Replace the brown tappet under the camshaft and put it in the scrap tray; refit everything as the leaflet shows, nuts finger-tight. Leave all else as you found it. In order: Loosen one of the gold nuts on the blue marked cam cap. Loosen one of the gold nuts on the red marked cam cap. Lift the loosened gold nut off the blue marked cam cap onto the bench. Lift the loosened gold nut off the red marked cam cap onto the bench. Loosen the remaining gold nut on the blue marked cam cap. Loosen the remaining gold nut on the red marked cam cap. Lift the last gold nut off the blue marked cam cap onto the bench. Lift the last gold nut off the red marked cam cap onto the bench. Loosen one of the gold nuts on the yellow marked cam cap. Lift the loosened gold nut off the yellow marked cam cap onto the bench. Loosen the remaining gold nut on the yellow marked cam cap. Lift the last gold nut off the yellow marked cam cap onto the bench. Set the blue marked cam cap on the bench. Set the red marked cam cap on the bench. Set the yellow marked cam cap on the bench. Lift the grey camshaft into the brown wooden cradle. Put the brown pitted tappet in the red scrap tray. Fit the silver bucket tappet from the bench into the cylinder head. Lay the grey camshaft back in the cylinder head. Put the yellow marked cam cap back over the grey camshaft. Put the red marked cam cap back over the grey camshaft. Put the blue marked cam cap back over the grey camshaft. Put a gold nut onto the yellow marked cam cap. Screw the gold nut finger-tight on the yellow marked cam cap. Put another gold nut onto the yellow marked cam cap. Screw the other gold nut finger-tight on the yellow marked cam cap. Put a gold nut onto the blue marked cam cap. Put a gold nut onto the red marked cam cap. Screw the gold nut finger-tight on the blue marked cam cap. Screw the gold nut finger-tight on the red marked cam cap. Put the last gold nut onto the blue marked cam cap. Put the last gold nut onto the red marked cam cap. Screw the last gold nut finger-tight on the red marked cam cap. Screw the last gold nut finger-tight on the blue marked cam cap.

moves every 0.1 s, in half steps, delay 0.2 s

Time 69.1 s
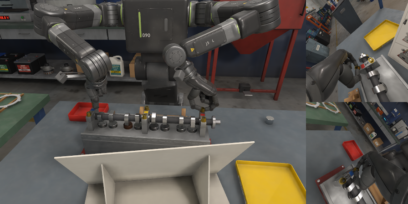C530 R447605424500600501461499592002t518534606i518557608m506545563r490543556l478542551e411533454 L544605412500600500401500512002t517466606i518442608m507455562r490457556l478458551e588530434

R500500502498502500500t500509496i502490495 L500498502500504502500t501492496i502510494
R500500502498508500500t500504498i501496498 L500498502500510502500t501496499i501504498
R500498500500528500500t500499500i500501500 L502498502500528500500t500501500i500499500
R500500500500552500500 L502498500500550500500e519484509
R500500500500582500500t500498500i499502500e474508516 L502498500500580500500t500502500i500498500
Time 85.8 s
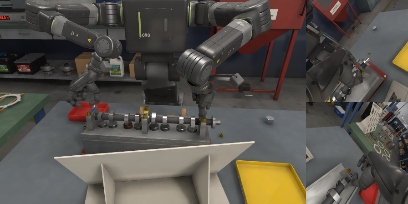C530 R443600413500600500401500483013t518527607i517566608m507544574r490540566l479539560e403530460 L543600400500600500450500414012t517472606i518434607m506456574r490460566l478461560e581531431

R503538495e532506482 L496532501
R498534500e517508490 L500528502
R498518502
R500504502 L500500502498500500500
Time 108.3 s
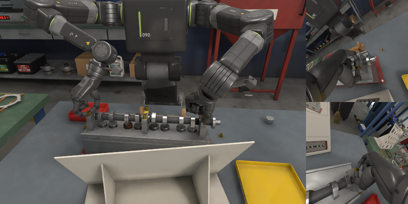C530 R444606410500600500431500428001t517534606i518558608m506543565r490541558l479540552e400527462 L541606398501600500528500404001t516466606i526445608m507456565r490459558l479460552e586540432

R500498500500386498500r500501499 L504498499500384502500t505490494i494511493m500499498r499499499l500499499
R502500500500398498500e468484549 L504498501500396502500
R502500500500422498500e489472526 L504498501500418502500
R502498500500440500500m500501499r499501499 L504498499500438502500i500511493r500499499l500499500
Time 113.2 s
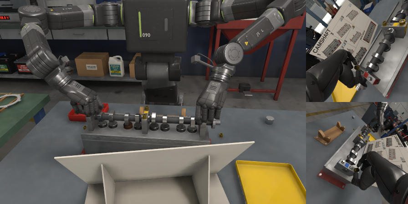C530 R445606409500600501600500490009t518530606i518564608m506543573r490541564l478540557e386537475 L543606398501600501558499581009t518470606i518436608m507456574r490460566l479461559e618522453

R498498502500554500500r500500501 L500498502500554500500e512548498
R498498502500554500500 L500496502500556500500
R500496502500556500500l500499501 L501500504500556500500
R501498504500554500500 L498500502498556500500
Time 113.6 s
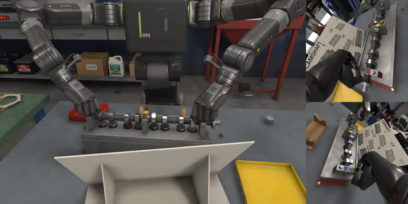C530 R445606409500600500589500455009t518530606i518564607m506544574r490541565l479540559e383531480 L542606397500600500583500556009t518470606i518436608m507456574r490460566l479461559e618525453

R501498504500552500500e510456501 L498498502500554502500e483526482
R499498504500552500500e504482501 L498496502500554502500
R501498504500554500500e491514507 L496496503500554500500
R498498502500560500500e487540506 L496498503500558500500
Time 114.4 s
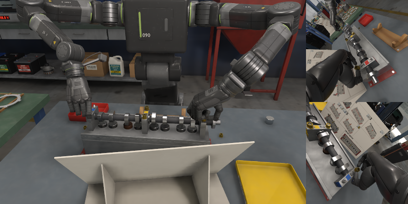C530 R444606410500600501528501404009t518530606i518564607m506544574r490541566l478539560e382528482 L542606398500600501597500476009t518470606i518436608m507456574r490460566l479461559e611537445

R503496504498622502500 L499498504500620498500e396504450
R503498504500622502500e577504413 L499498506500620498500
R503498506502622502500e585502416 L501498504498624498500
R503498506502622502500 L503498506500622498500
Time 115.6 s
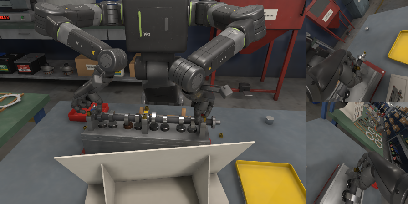C530 R445606411500600499401500512009t518530606i518564607m506544574r490541566l478539560e412533453 L542606399500600500440500420009t518470606i518436608m507456574r490460566l479461559e577536430

Rt500505500i500495500 Lt500495500i501505500
hold
Ri501495500 Lt500501500i500505500
Rt500497500i501495500 L500498502t500503500i500505500
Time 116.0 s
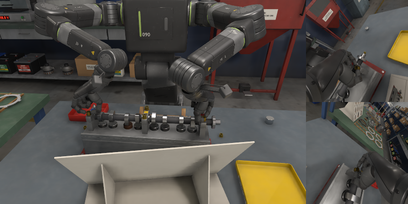C530 R445606411500600499401500512005t518533606i518562608m506544574r490541566l478539560e412533453 L542606399500600500440500420006t518468606i518438608m507456574r490460566l479461559e577536430

Rt500498500i500499500 Li500505500
Rt500503498i500496498m500500498r500500499l501500499 Lt500498499i500502498
Rt500508496i501493495m500500497r500500497l501500497 Lt500493497i501505496m500500497r500500497l500499498
Rt501510495i502491494m500500497 Lt501489495i502509494l501500497
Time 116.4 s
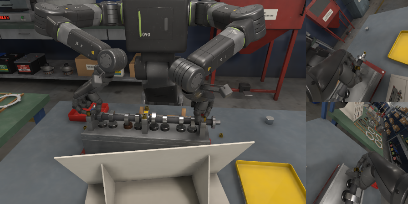C530 R445606411500600499401500512004t518532606i518559608m506544574r490541566l478539560e412533453 L542606399500600500440500420005t518470606i518443609m507456574r490460566l479461559e577536430

Rt501508496m500500497r500500497 Lm500500497r500500497
R500498500500492500500t501510496i502490495m500500497r500500497l501501497 L500498502500492500500t501490496i502511494m500500497r500500497l501500498
R498498500500470500500m500500497 L500498500500470500500m500500497r500500497l500500498
R498498500500442500500m500500497r500500497 L498498500500442500500m500500497l500500498
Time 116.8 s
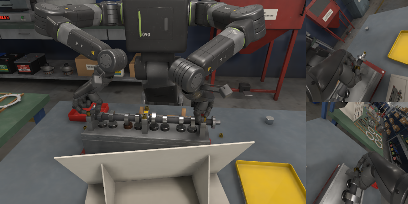C530 R445606411500600500401500512002t518534606i519558607m506544570r490540563l479539557e412533453 L542606399500600500440500420002t518466606i518442608m507456571r490460563l479461557e577536430

R498498500500412500500i502489494m500500497r500501497l500500498e460474530 L498498500500412500500m500500497r500500497l500500498e523514505
R498498498500390500500 L498498498498390500500
R498498498500378500500m500500497r500501497l500500498e431474556 L500498498500380500500m500500497r500499497l500499498e560512514
R498498498500378500500 L500498498500378500500
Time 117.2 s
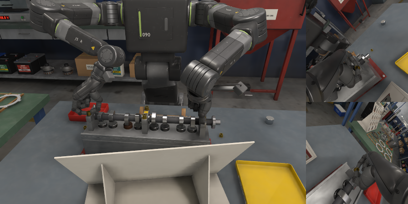C530 R444606411500600500405500468002t517534606i518558608m506544567r490541559l479540554e407530456 L542606399500600500481500402002t518466606i518442608m507456567r490460560l479461554e579538431

R500498498500378500500e424488575 L500498498500378500500m500500497r500499498l500499498e591500534
R500498498500380500500m500501498r500501498l500501499 L502498498498380500500
R502498498500386500500e441494573 L502498498498384500500e593490548
R502498500500394498500 L502498498500392502500m500499499r499499499l500499499
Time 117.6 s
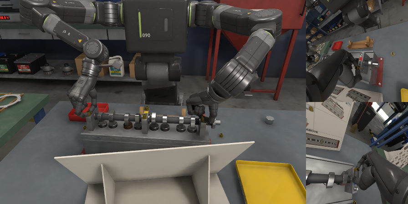C530 R444606410500600501461501408002t517534606i518558608m506544564r490541557l479540552e393526469 L541606398501600500560500420002t518466606i518442608m507456564r490459557l479460552e593540435

R502498500500412498500e479476537 L502498500500412502500
R502498500500432498500 L502498500498434502500
R502498502500444500500e506468503 L502498502498446500500e536482529
R502498502500450500500 L502498502500450500500
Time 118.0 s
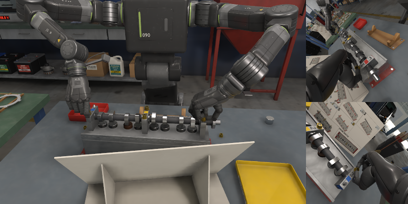C530 R444605410500600501526501404002t517534606i518558608m506545563r490542556l478541551e384524480 L542605398500600501597500475002t518466606i518443608m507455562r490458556l478459551e610538444

R502498500498450500500e502494500 L502498502500450500500
R502498500498450500500e490528503 L502498502500450500500
R502498500498448500500 L502498502500448500500
R502498500500446500500 L502498502500446500500
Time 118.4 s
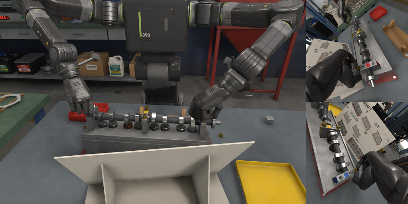C530 R444605409500600501555501416002t517534606i518558608m506545563r490542556l478541551e385520481 L542605398500600501600500506002t518466606i518443608m507455562r490458556l478458551e616535450

R502498502500446500500 L502498502500446500500e506462511
R502498502500446500500 L502500502500446500500
R502498502500444500500 L502500502500446500500
R502498502500442498500 L503500504500444500500e499480504
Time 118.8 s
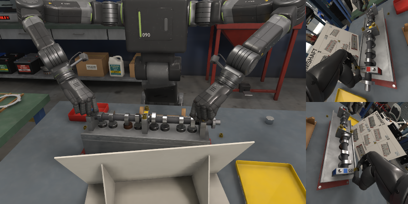C530 R445605409500600501583501444002t518534606i518558608m506545563r490542556l478541551e383529481 L542605397500600500589500545002t518466606i518443608m507455562r490458556l478458551e619530453

R502498502500442498500 L503500504502444500500e507510505
R502498502498440500500e525518462 L503500504502440500500e510536503
R502498502498428502500 L503500504502428500500e508552497
R505498503498416502500 L503500504500414500500
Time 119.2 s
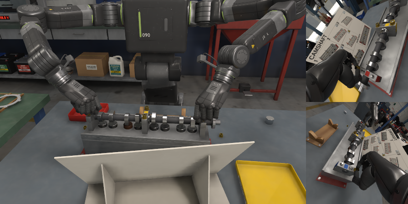C530 R445605409501600501598499480002t518534606i518558608m506545563r490542556l478541551e385536477 L543605398500600501567500574002t518466606i518442608m507455562r490458556l478458551e619525454

R503498504500404500500 L503498504500402500500
R503498504500390500500e577512427 L503498506500390498500e449536452
R503498504500382502500 L503498506500380498500
R503498506500378502500e592500433 L501498506500376498500e412522433
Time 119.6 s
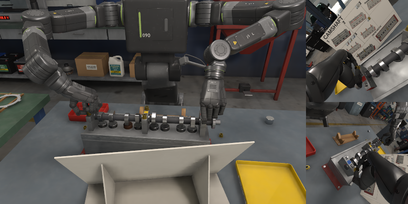C530 R445605409500600500593500538002t518534606i518558608m506545563r490542556l478541551e393540467 L543605398499600501514499599002t518466606i518443608m507455562r490458556l478458551e618533452

R501498506500378502500 L501498506500376498500e400504435
R501498506500378502500 L501498506502376498500
R499498504498376502500e562486467 L499498506502376500500e401498453
R499498504498378502500 L499500506502376500500e404470463
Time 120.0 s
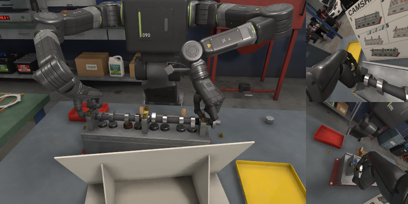C530 R446605410501600500535499594002t518534606i518557608m506545563r490542556l478541551e410540454 L543605398499600499436500577002t518466606i518443608m507455562r490458556l478459551e604537440

R499498504499402504500 L499498504502402498500e422460474
R500498502501448504500 L499498504502446498500
R500498502500482502500
hold
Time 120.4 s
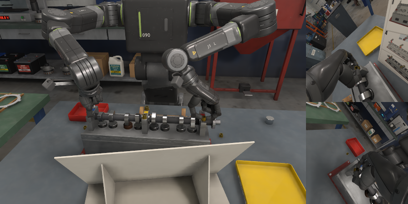C530 R446605411500600500464500593002t518534606i518557608m506545563r490542556l478541551e418537450 L543605399500600499401500515002t518466606i518443608m507455562r490458556l478459551e586533433

hold
R500498502498504500500t501508496i501493496r500501500l500501500 L500498502502502500500t500492496i501508496r500499499
R500498500498510500500t500503499i500497499r500501500 L500498502502510500500t500497499i501503499r500499500
R500498500498528500500t500499500i500501500r500499500l500499500 L500498502500528500500t500501500i500499500r500501500
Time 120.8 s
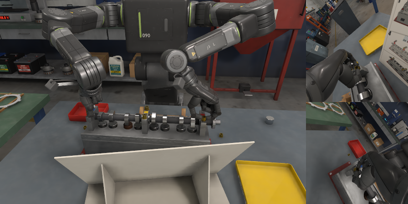C530 R446605411500600501461500592002t518534606i518557608m506545563r490542556l478541551e419537450 L543605399500600499401500512002t518466606i518443608m507455562r490458556l478458551e584532432

R502498500500550502500t500498500i500501500r500499500l500499500 L502498502500550502500t500502500r500501500e528486510
R502500500500582500500t500497500i500502500e485512506 L502498500500580502500t500503500i500498500
R502500500500606500500t501497500i500502499 L504498499500606500500t500503500i500498499
R500498500500618500500t500497500i499504499 L502498500500618500500t500504500i500496500e578476538
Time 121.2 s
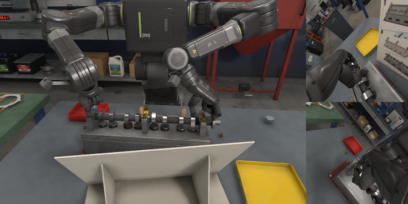C530 R446605410500600500484500599004t518532606i518559608m506545563r490542556l478540551e418538450 L543605399500600500406500535005t518468606i518441608m507455562r490459556l478458551e587531433

R498498500500620500500e431508540 L502498502500620500500i499497500
R498496500500622500500i500503500m500499502r500500502l501500502 L500498500500622500500i499497500m500500501r500500501l500500501
R498496498498622498500m500499506r500500504l501499503e412496565 L500498500500622502500t500499500m500501505r500501504l500501501e591498562
R498498500498618498500t500501500m500500507r500499503l501498504 L500498500500620502500m500502507r500501503l501502505
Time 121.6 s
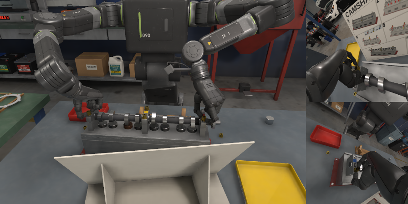C530 R446606410499600500560500580010t518529606i518563607m506545563r490542556l478541551e409540455 L543605398500600501460499592011t518472606i518438608m507455562r490459556l478458551e601527440

R496498501498614498500m500500506r500499506l500499505e422486575 L500496500500616502500i500499500m500502508r500501506l500501504e555488551
R498498502500594498500m500500506r500500504 L500496498498594502500m499500506l500501503e529476532
R498496502500572498500r500500504 L500496498499572504500m499499505l500500502
R498498502498556498500l501500502 L498498498498556502500r500500502
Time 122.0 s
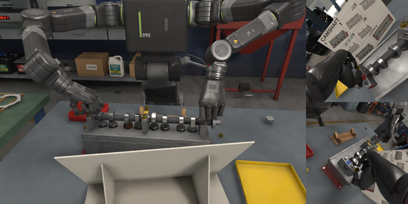C530 R445605409499600501599501513009t518530606i518564608m506544570r490541562l478539556e392539468 L543606398501600501538498592009t518471606i518436608m507457570r490460561l478460555e616525451

R498498500498552498500r500500502 L500498498500552502500m500500502r500500502l501500502
R498498502498552500500m500500501 L500496498500552500500r500500502e502506500
R498498502500554500500r500499502l500500501 L500496500500554500500r500500502l500500502
R498498502500554500500e489464522 L500498502500556500500l500500502e508526499
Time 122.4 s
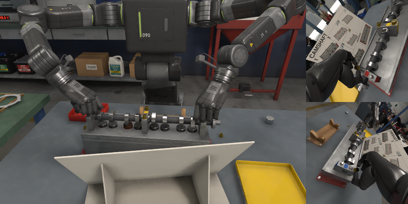C530 R445605409500600500597500477009t518530606i518564608m506544573r490541564l479539559e385536476 L543606398500600501568499573010t518471606i518435608m506456574r490460564l478460557e617521454

R501498504500556500500 L500498502498556502500e508546497
R500496502500556500500 L498498502498556502500
R499498504500556500500 L499500504500556500500
R499496504500554500500e508458501 L496496503500556500500
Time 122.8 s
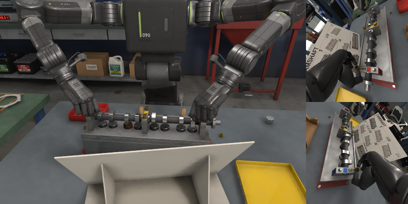C530 R445606409500600500579500439009t518530606i518564608m506544574r491540566l479539559e383530481 L542605397500600500592500540010t518471606i518436608m506457574r490460566l478460559e618526453

R501498504500554500500e500488502 L496498503500556500500
R500498502500554500500e494516503 L498498502500556502500
R498500502500564500500e487544506 L498500502500564500500
R499500504500578500500e490564497 L498498502500576500500
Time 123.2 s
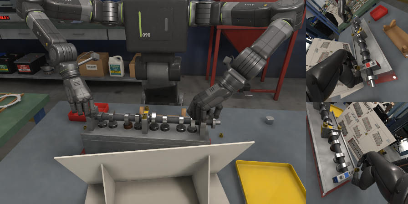C530 R445605410500600501552501415009t518530606i518564608m506544574r491540566l479539559e384523482 L542605398500600500600500502010t518471606i518436608m506457574r490460566l478460559e616534450

R498496502498590500500 L496496503500590500500
R496496501498604500500 L499498504500602500500
R498498502498614500500 L499502504500614500500e404514447
R503498504500622502500 L501500504500620498500
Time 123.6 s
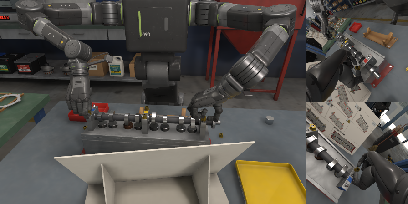C530 R444605410500600501509501400009t518530606i518564608m506544574r491540566l479539559e382533481 L542605398500600500591500458010t518471606i518436608m506457574r490460566l478460559e607538443

R503498506500624502500e579512412 L501498504498622498500e399498457
R503498506502622502500e586508418 L501496506498622498500
R503498508502622502500e585510428 L501496506500622498500
R505498507502622502500e586492436 L503498506500622498500
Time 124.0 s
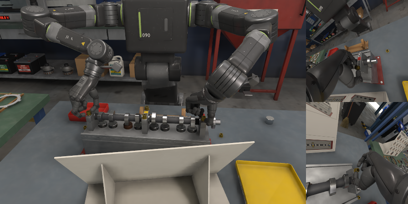C530 R444605410501600499427500431009t518530606i518564608m506544574r491540566l479539559e393536467 L541606398499600500524500403010t518471606i518436608m506457574r490460566l478460559e589540434

R505500505502616502500e583466446 L505498503500616498500
R505496503502580502500e560464466 L505498503498580498500
R502494502502538500500 L502496502498536498500
hold
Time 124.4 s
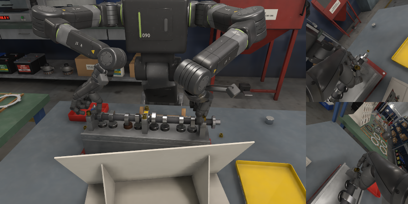C530 R445606411500600499400500504009t518530606i518564608m506544574r491540566l479539559e409535455 L542605399499600501447500415010t518471606i518436608m506457574r490460566l478460559e578537430

L498496502500502498500
R500498502 L500498502
hold
Rt500505500i500495500 Lt499495500i500505500
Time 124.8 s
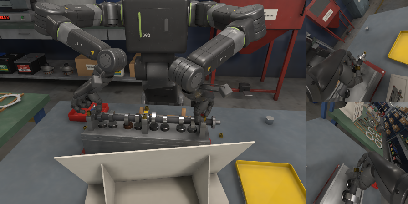C530 R445605411500600500401500512009t518530606i518564608m506544574r491540566l479539559e412532453 L542605399500600500440500420010t518471606i518436608m506457574r490460566l478460559e577536430

hold
L500498502i501505500
Rt500498500i501495500 Lt501500500i501505500
Rt500498499i500499499 Lt501503500i501505500
